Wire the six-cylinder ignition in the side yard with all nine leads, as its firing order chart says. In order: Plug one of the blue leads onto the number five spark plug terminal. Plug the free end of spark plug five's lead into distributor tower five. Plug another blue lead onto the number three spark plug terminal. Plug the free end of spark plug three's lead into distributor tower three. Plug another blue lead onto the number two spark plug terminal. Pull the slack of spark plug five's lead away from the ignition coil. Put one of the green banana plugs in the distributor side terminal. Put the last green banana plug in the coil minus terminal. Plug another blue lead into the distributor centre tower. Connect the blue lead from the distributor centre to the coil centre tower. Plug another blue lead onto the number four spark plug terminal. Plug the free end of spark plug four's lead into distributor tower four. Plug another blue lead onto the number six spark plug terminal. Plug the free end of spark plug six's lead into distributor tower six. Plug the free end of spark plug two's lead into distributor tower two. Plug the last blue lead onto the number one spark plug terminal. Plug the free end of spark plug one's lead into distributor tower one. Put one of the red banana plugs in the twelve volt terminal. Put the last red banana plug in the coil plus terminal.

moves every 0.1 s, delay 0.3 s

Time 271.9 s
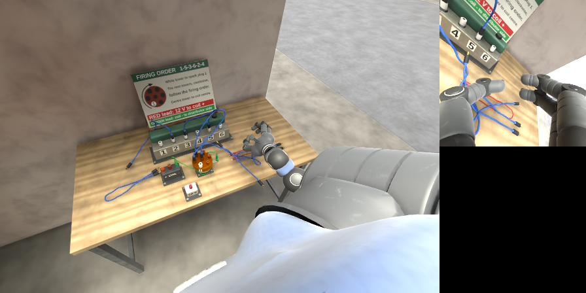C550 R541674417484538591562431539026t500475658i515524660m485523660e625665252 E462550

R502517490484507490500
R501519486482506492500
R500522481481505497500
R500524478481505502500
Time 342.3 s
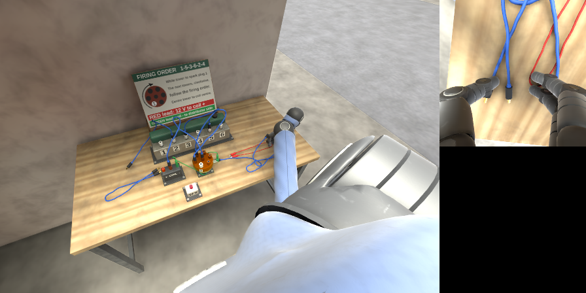C551 R587719427493599508439490578061t500462674i515546677m485546677e563688302 E462550

R501490498t500489501
R499494498501500500500t500499500
Rt500505499
Rt500508499
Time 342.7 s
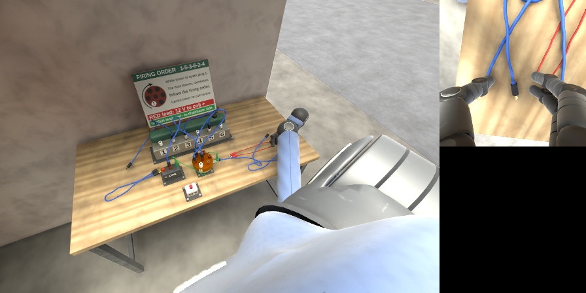C551 R588717426493599508439489578076t500447676i515546677m485546677e564688302 E462550

hold
hold
R502499501499497499500t500507492i500491487m500492487
R503500503499493497500t500511487i500488484m500488484
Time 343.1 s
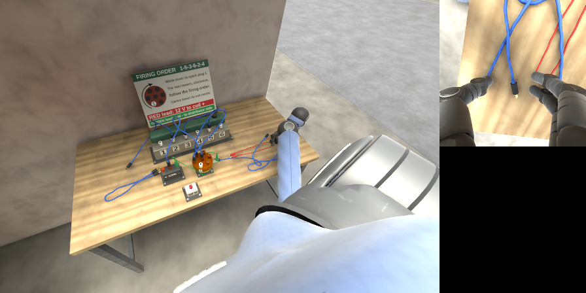C551 R588716426493599509439489578072t500451675i515546677m485546677e564688301 E462550

R503500506498490496500t500511484i500489485m500489485
R503502507497489496500t500510489i500490493m500490493
R504506507497488497500i500490498m500490498
R504509505497490498500i500495500m500495500
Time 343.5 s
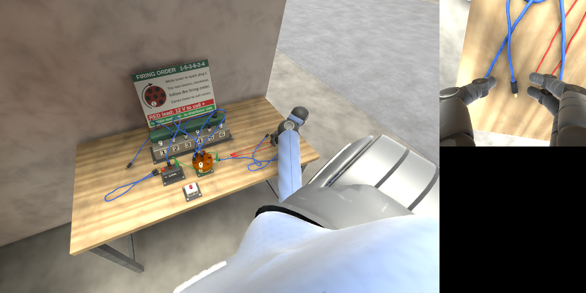C551 R589717428496600506432493573049t500463664i515534662m485534662e566687303 E462550

R502510502498494499500t500502500i500495500m500495500
R500510500499498499500t500505501i500497500m500497500
R499509499500500500500t500503501i500500499m500500499
R500508498t500506498i500497498m500497498
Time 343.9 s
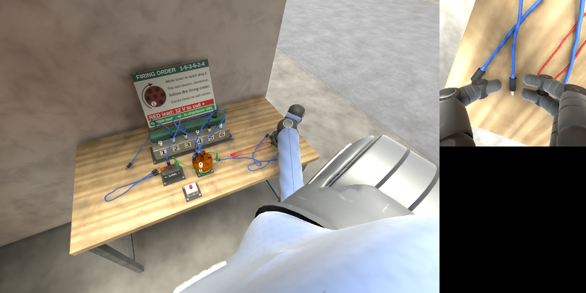C551 R591721430499600500422499562035t500469658i515526660m485526660e568686307 E462550

R500505498500500500500t500502500i500499500m500499500
R500503499t500503498i500496499m500496499
R500502499t500507497i500493498m500493498
Rt500501500i500499500m500499500
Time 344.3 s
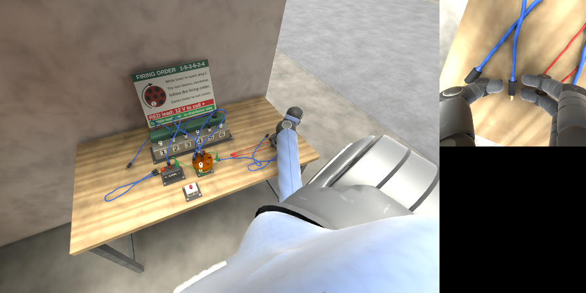C551 R591725430499600500421499562028t500473658i515524659m485524659e566686306 E462550

R500500498t500503500i500498500m500498500
Rt500497502i500504502m500505502
Rt500497502i500505502m500505503
R500500499t500496503i500505502m500506503
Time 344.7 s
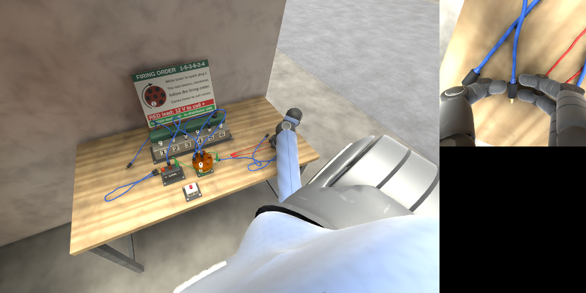C551 R591726430499600500421499562019t500478657i515520658m485520658e566687306 E462550

Rt500502502i500498502m500499502
R500501499500501500500t500505501m500497501
Ri500496501
Rt500504500i500495500m500496500
R501502499t500503501i500495501m500496501
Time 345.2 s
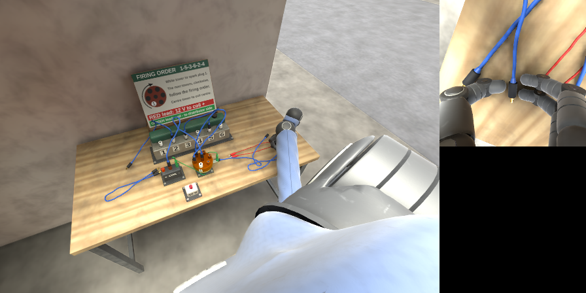C551 R591726431499600500422499562022t500477658i515522660m485522659e566686307 E462550

Rm500496501
Rt500497501i500496501m500501501
Ri500495500
R500503499i500495500
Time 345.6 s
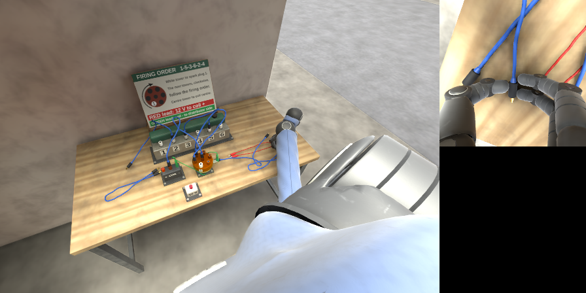C551 R591725431499600500422499563012t500482658i515516660m485517660e566686307 E462550

R500503498i500495500
R500503498t500502500i500499500m500500501
Rt500505498i500497498m500497499
Rt500509497i500495497m500494498
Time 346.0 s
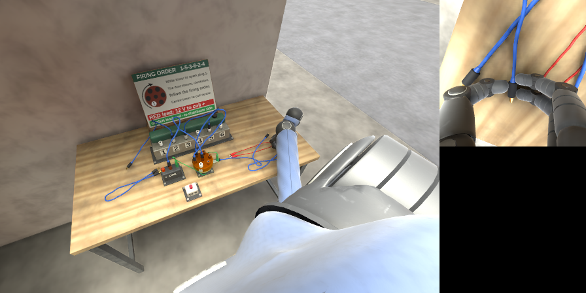C551 R591726431499600500422499563012t500480658i515512660m485517659e566686307 E462550

R500502498t500509496i500494497m500493498
R500500498
R500497498t500508497i500493497
R500492498m500493498
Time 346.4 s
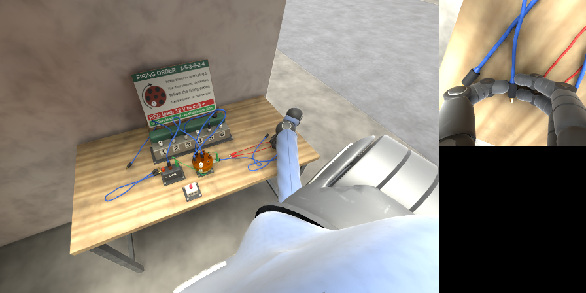C551 R591726431499600500422499563008t500483657i515512659m485516658e566686307 E462550

R500487498t500507497i500494498m500494498
R500484498501500499500t500506498m500495498
R500486498
R500488499e506497505
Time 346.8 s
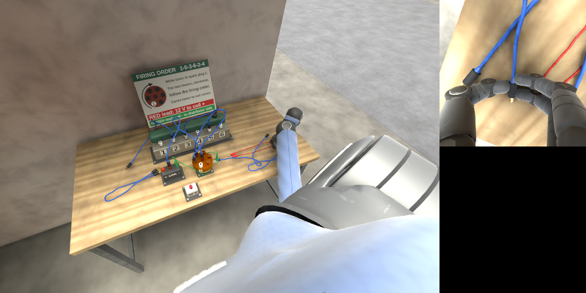C551 R591723431499600500422499563008t500483658i515512659m485516659e567686307 E462550

hold
R500497499
R499498499
hold
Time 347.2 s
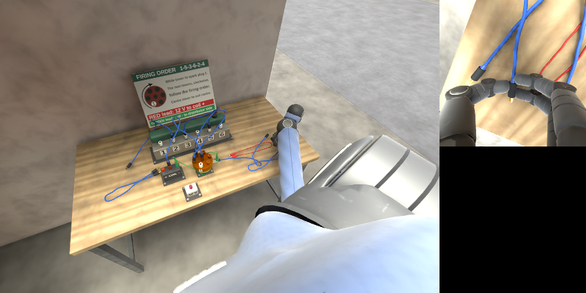C551 R591719431500600501422500563008t500483658i515512660m485516659e570686307 E462550

hold
hold
R497493499505503498500t500509495i500492496m500492497
R495487499511505495500t500510495
R492481499516508492500i500491496
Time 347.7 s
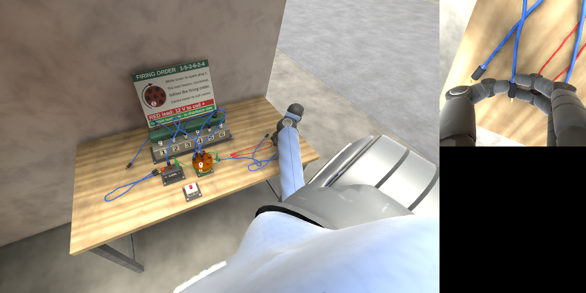C551 R591719431500600502422499563008t500483658i515512660m485516659e570686307 E462550

R490477499520511490500t500511494m500491496
R488475499524512491500t500512493i500490494m500490495
R488474499526512493500t500513493i500488494m500489495
R487474499527513495500t500514492i500488493m500488494
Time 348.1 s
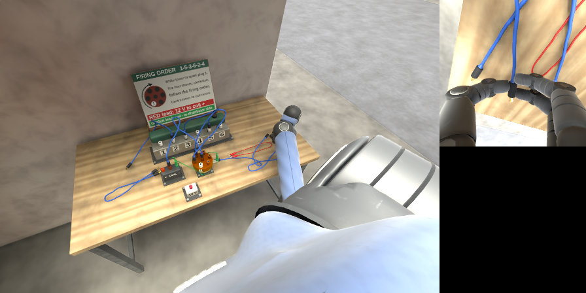C551 R587710432515595526431491572007t500484658i515511660m485515660e574688295 E462550

R486473499528513497500e504503467
R486472498529513500500e480509464
R485471497529512503500e460513458
R485472496529511507500e458511453
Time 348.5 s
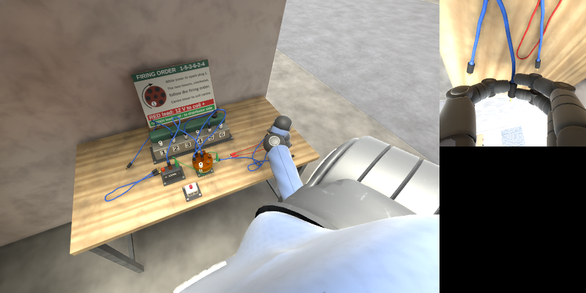C551 R582700433527579554443468575006t500484658i515511660m485515660e582688280 E462550

R485472495528510512500e462507452
R486473494527508517500e471503455
R487475492525507521500e481500458
R489480491520504523500e494497466
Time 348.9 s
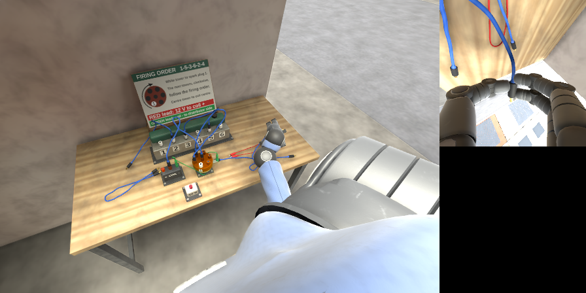C551 R575686432531552580464429560006t500484658i515511660m485515660e567692262 E462550

R491483491515502524500e520493473
R493486491511501525500e543489479
R494487491508499526500e544488483
R495489490505498526500e537489485
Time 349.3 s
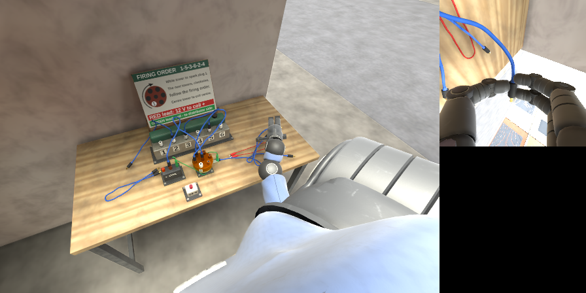C550 R571677429521538590497408540006t500484658i515511660m485515660e564691247 E462550

R495491490502497525500
R495493490500496525500
R497494490499496524500
R498494490497495524500
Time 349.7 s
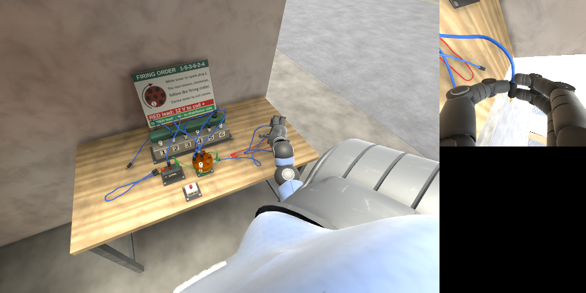C550 R567673425504537593532412534006t500484658i515511660m485515660e579687241 E462550

R497492491496495524500
R497491490495495524500
R495487489494493525500e543481509
R494483488492492526500e541481512
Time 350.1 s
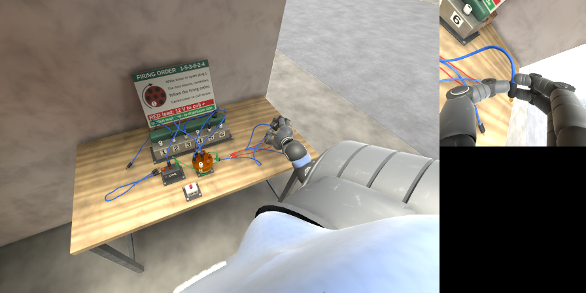C550 R564670421484539591559430540006t500484658i515511660m485515660e595680239 E462550

R492478488491491526500e545478516
R490471487490489525500e549474520
R489466487489488523500e548473524
R488460488490487520500
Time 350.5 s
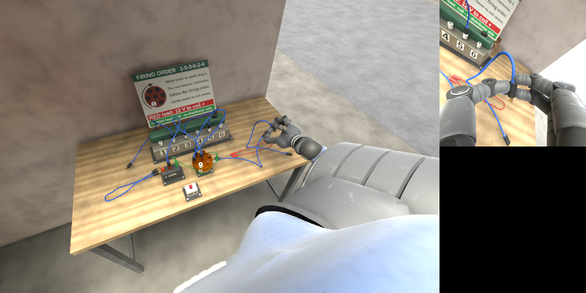C550 R561663416462538584574457552006t500484658i515511660m485515660e612673243 E462550

R486458489492487516500
R485455489493487513500
R485454490495487509500
R486453492497487507500
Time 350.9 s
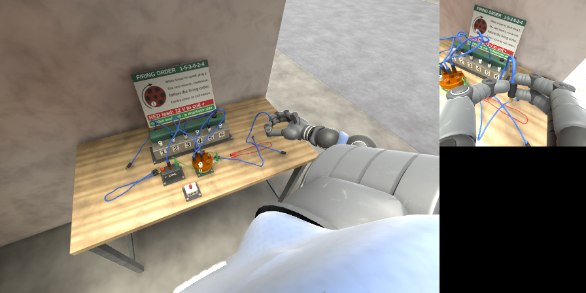C551 R553645409435533568570491571006t500484658i515511660m485515660e629662252 E462550

R486454494498487506500
R486453494499488504500
R486453494501488503500
R486454494502488503500
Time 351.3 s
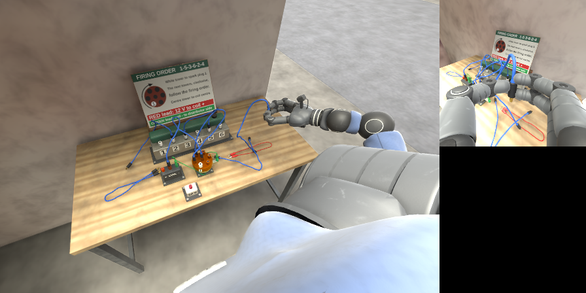C551 R547628405421530554557501582006t500484658i515510660m485515660e641652266 E462550

R488461495502490502500
R490469496502493501500
R493480497502495501500
hold
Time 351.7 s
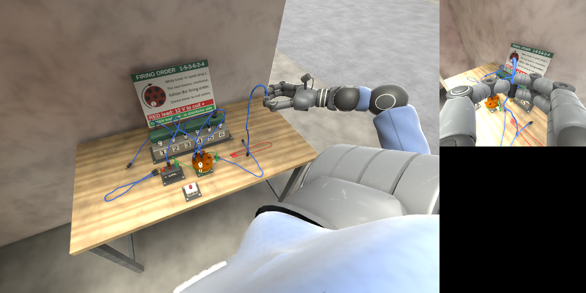C551 R541609402413527541543502590006t500484658i515510660m485515660e647644280 E462550

hold
hold
hold
hold
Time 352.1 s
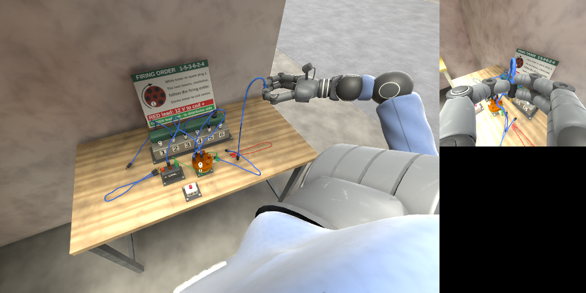C551 R540604402411526537539500592006t500484658i515510660m485515660e648642284 E462550

hold
hold
hold
hold
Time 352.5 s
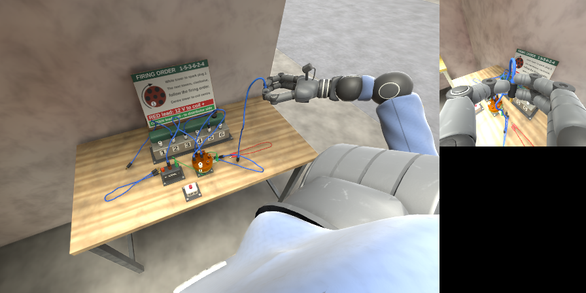C551 R540604402411526537539500592006t500484658i515510660m485515660e648643284 E462550

hold
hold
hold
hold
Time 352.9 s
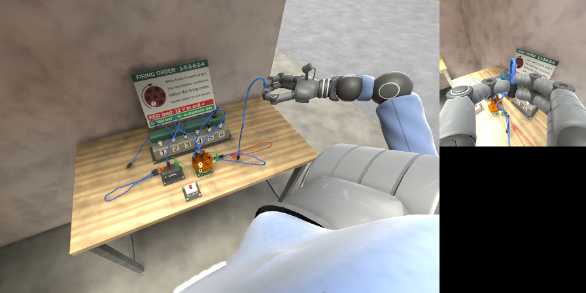C551 R540604402411526537539500592006t500484658i515510660m485515660e648643284 E462550

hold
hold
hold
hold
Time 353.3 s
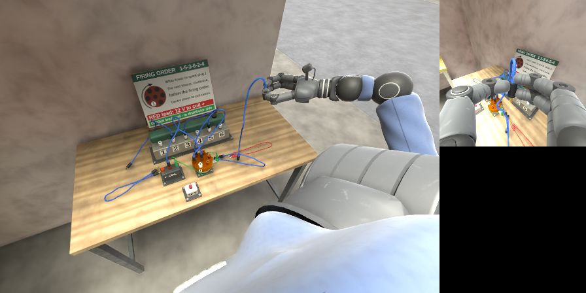C551 R540604402411526537539500592006t500484658i515510660m485515660e648643284 E462550

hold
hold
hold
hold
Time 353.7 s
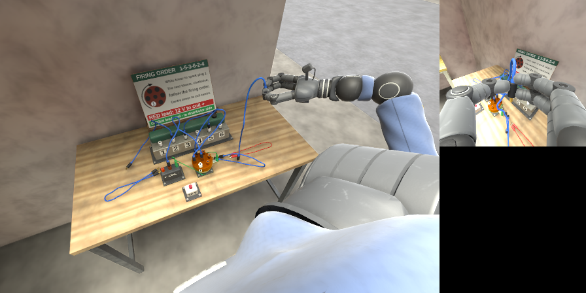C551 R540604402411526537539500592006t500484658i515510660m485515660e648643284 E462550

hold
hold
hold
R505498504500501500500
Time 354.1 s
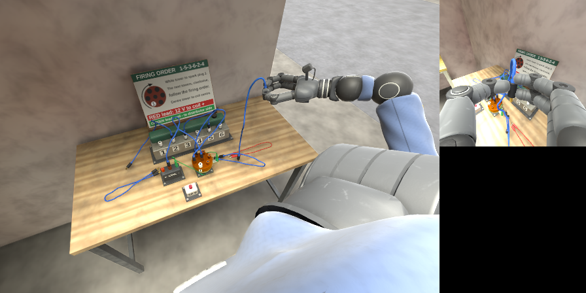C551 R540604402411526537539500592006t500484658i515510660m485515660e648643284 E462550

R512497509500502500500
R519497514500503500500
R524497519500503500500
R525497522500504500500
R524498523500504500500
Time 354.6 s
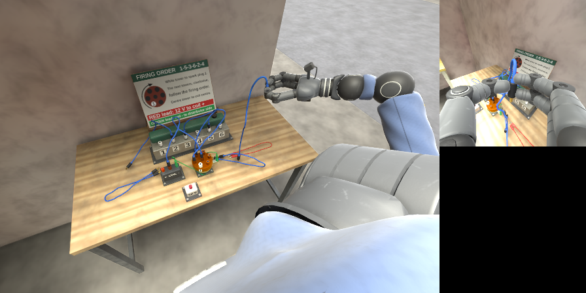C551 R545604406412526540541500591006t500484658i515510660m485515660e649642284 E462550

R523498524500504499500
R522498526500504499500
R521498527501505500500e505491509
R520499528501505500500
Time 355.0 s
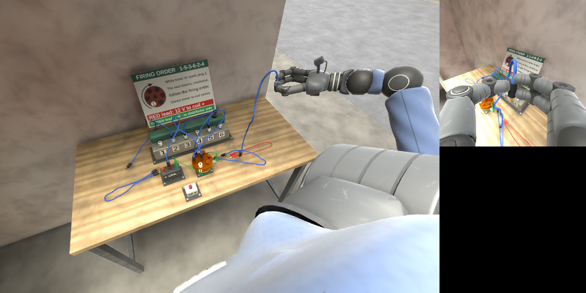C551 R556603417414526544546501589006t500484658i515510660m485515660e651638288 E462550

R518500528500505500500
R517500528500504500500
R516499529500504500500
R515499530500505500500
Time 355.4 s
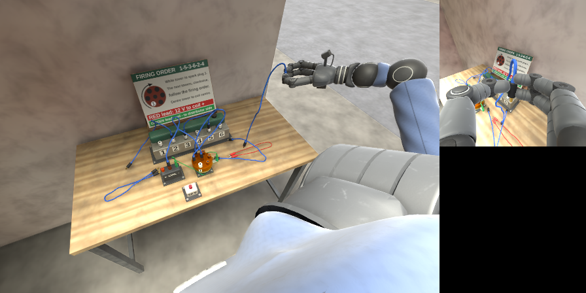C551 R565603428417526549551500586006t500484658i515510660m485515660e652635292 E462550

R514500531501505500500
R513501531501505499500
R512501531500504500500e502489517
R510501529500504500500
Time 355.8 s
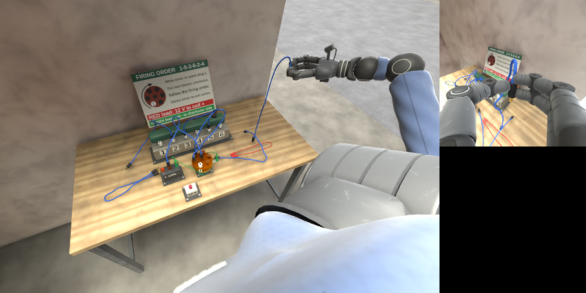C551 R572604442419525553555501583006t500484658i515510660m485515660e653632299 E462550

R507501523500504500500
R505499517501503500500
R502499508
hold
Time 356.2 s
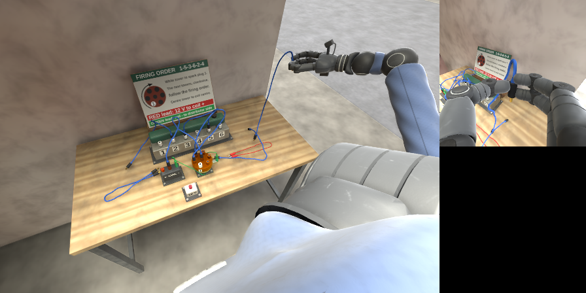C551 R578605456422526558560501580006t500484658i515510660m485515660e653628306 E462550

R500498497500501500500
hold
hold
hold
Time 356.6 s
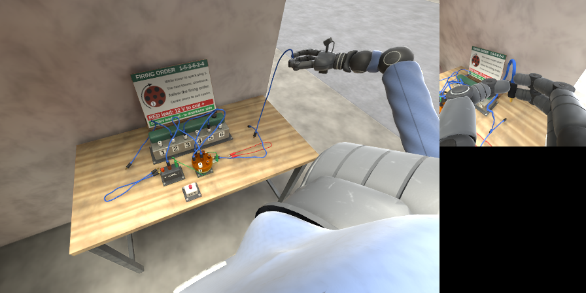C551 R579605459424525559561500579006t500484658i515510660m485515660e653628307 E462550

hold
hold
hold
R503503499
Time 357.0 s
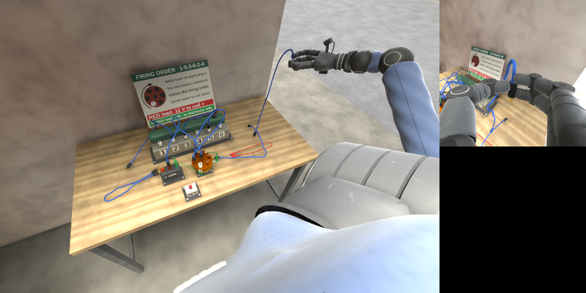C551 R579606459424525559562500579006t500484658i515510660m485515660e653628307 E462550

R506510500
R511518501
R515522502
R517524502
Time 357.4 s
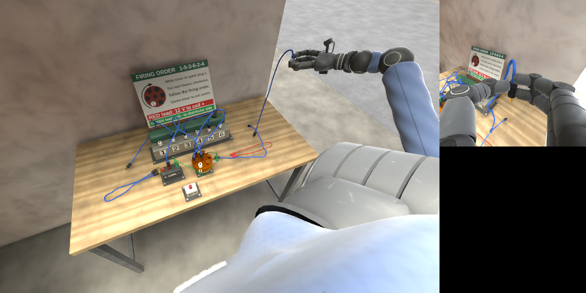C551 R580607460424525559561500579006t500484658i515510660m485515660e653628307 E462550

R518524503
R518523503t500512493i500490495m500489495e503496498
R517521502t500510495i500492496m500491496
R514516501
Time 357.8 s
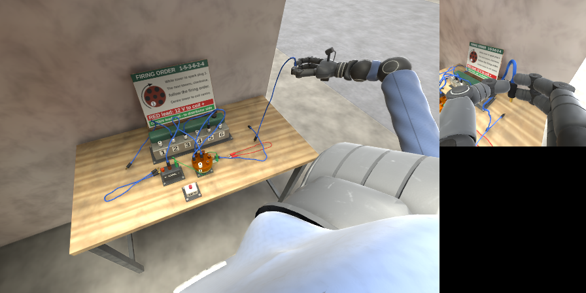C551 R587618461424525559561500579006t500484658i515510660m485515660e652630304 E462550

R510511501
R505505500
hold
hold
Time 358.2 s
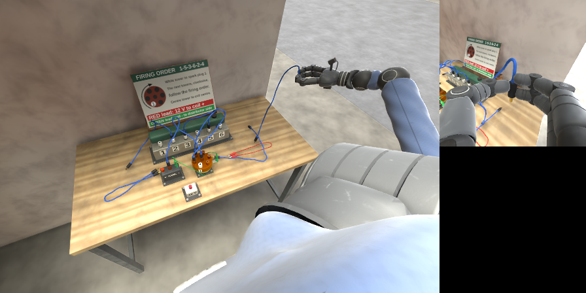C551 R594627463424525559561500579006t500484659i515510660m485515660e653629303 E462550

hold
hold
R500498499
R502497501499503499500
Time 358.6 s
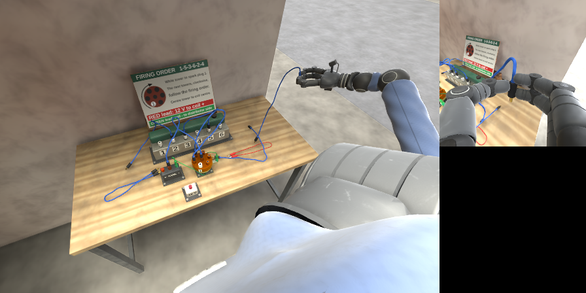C551 R595628463424525559562500579006t500484659i515510660m485515660e653629303 E462550

R506494504498509497500
R510491508497517497500
R515488511497525497500
R518486514499530498500t500512493i500490494m500490495
R519487516502532499500t500513492i500489494m500489495e483526489
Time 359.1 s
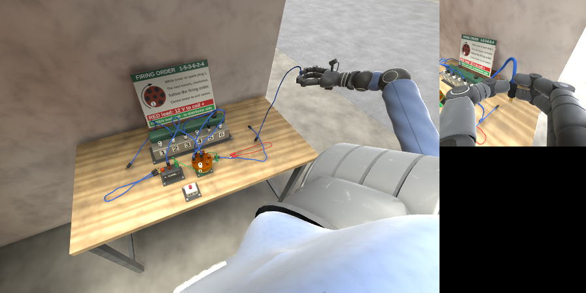C551 R597627465430529566569501573006t500484659i515510660m485515660e652632301 E462550

R518493516504531501500t500514491i500488493m500487494e479529492
R517502515504530501500
R511515510503524501500
R502527502503515501500t500514492
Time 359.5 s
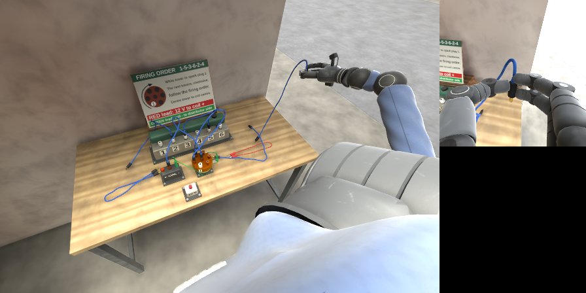C551 R607622474470529591595500532006t500484658i515510660m485515660e646642296 E462550

R496536496502508500500e476527485
R493538494501505500500e481521485
R492537493501503500500e482519486
R491538492501502500500t500513493i500489494m500489495e482519485
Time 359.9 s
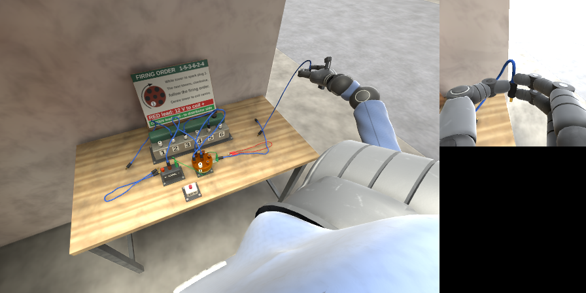C551 R610631477492527596600501508006t500484658i515510660m485515660e635655292 E462550

R491538493t500510495i500491496m500491496e483516486
R491537493e484514488
R492532493e487512490
R494524494t500511494i500491495e490509493
